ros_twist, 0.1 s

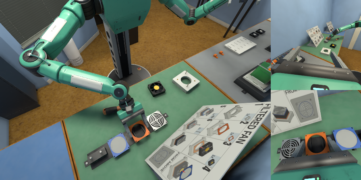R 731 -318 41, 70 -2 -71, -3 -100 0, 79. L 542 465 324, 52 -83 -18, -85 -48 -23, 110. Base. Camera 884 -405 630, -49 27 -83, 53 85 -4

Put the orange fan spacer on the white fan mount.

right_twist: {linear: {x: -0.010, y: 0.023, z: 0.162}, angular: {x: 0.00, y: 0.00, z: 0.00}}
right_gripper: {position: 0.075}
left_twist: {linear: {x: 0.000, y: 0.000, z: 0.000}, angular: {x: 0.00, y: 0.00, z: 0.00}}
left_gripper: {position: 0.110}
cmd_vel: {linear: {x: 0.000, y: 0.000}, angular: {z: 0.00}}
